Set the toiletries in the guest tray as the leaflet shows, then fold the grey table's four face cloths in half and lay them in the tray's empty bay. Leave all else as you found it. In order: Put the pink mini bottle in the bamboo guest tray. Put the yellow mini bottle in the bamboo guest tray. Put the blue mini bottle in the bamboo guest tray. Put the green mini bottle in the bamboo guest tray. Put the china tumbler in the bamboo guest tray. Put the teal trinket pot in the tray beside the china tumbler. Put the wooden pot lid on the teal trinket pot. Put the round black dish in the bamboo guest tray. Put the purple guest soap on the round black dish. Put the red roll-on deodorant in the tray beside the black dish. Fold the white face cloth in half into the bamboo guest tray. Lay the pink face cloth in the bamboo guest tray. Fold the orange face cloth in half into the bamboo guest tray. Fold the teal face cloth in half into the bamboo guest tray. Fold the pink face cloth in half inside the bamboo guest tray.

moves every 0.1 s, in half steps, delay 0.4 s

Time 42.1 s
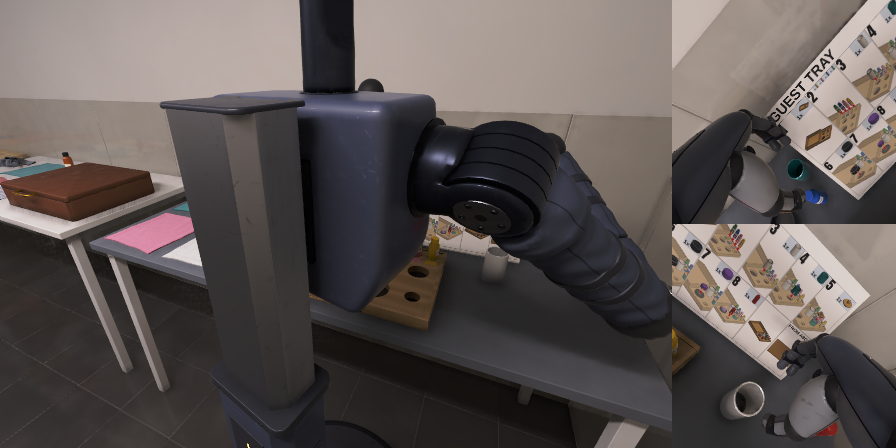C526 R605586432500600500533500594055t515512624i524582626m507581626r490541566l478539560e608580342 L538566506500600500435500424052t515486624i524420626m506418625r490460566l479461559e454564480

L487572518r500500499
L494572513
L498564510
L501554506
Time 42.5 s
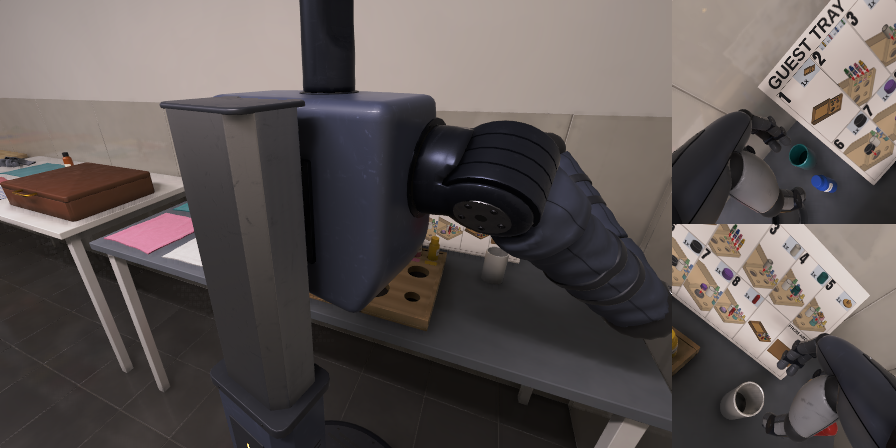C526 R605586432500600500533500594055t515512624i524582626m507581626r490541566l478539560e608580342 L530582513500600500433500426054t515487624i524419626m506419625r490460567l479461560e444570476

L501540504
L502526502
L502512500
hold
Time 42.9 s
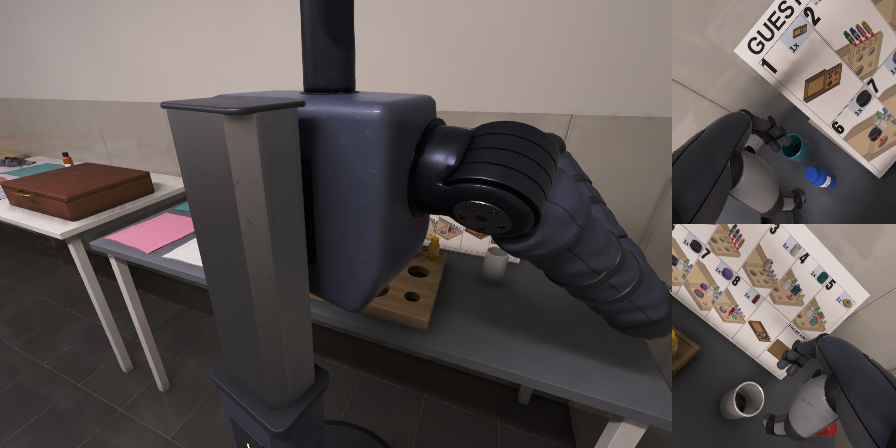C526 R605586432500600500533500594055t515512624i524582626m507581626r490541566l478539560e608580342 L529595516500600500433500426054t515488624i524419626m506419625r490460566l479461560e441575472

hold
hold
L500506500
L500516500
